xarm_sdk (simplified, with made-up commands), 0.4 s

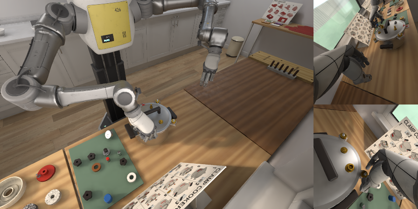R 635 -152 136, -19 -8 -98, 91 36 -21, 18, tips 16 27 122, 17 75 123, 7 47 80, -11 44 71. L 603 271 232, 0 0 -100, -57 82 0, 32, tips 15 -27 135, 26 -74 136, 7 -75 136, -11 -43 71. Base. Camera 956 -342 703, -55 44 -71, 61 79 2
right.set_servo_cartesian([634.8, -152.4, 136.4, -168.0, 0.0, 111.4])
right.set_gripper_position(146)
right.move_thumb(15.8, 26.8, 122.2)
right.move_index(17.3, 74.7, 123.3)
right.move_middle(7.0, 46.9, 79.6)
right.move_ring(-11.0, 43.5, 71.2)
left.set_servo_cartesian([602.7, 270.5, 231.7, -179.7, 0.0, -144.9])
left.set_gripper_position(260)
left.move_thumb(14.6, -26.7, 134.5)
left.move_index(25.6, -74.3, 135.9)
left.move_middle(7.0, -74.8, 135.5)
left.move_ring(-10.8, -43.4, 71.4)
base.move(0.0, 0.0, 0.0)

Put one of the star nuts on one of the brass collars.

right.set_gripper_position(453)
right.move_thumb(10.5, 1.3, 133.8)
right.move_index(20.2, 103.7, 135.6)
right.move_middle(5.4, 71.7, 123.2)
right.move_ring(-11.0, 43.6, 71.7)
left.set_servo_cartesian([602.7, 270.7, 231.6, -179.8, 0.0, -144.9])
left.set_gripper_position(259)
left.move_thumb(14.4, -26.8, 134.5)
left.move_middle(7.0, -74.7, 135.5)
left.move_ring(-10.8, -43.4, 71.5)
base.move(-0.1, -0.1, 0.0)
